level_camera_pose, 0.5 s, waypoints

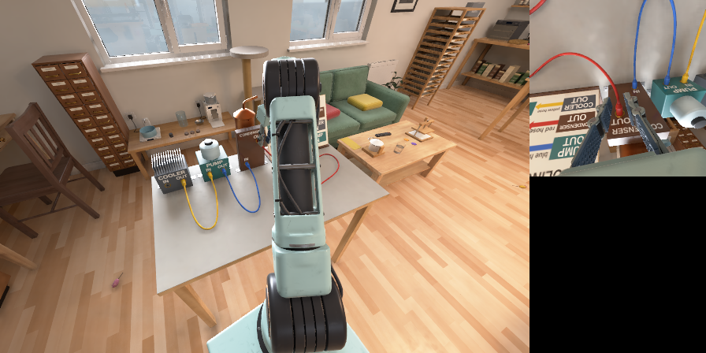R 0 490 755, -16 96 24, -83 0 -55, 29. Base. Camera 704, 0 69 73, 100 0 0
R500623439484596524417500445029 B500500500

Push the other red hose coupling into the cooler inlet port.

R512630419474596512460500408029
